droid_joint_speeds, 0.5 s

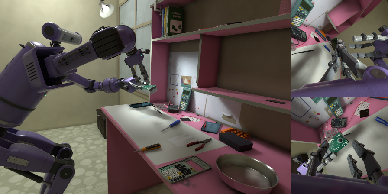R joints 139 93 -76 124 -92 81 108, 613 -189 217, 50 5 -87, -59 -71 -38, 72. L joints 81 53 -41 105 -46 22 3, 636 -124 157, 18 -98 5, -36 -2 93, 0. Torso joints 222. Camera 148 -1121 328, 44 87 -21, 89 -45 2

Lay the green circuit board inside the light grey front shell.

[-0.04, -0.03, -0.05, -0.01, -0.07, -0.06, 1.00, 0.43, -0.04, -0.04, 0.06, -0.01, -0.09, 0.05, -0.22, 1.00, 0.002]
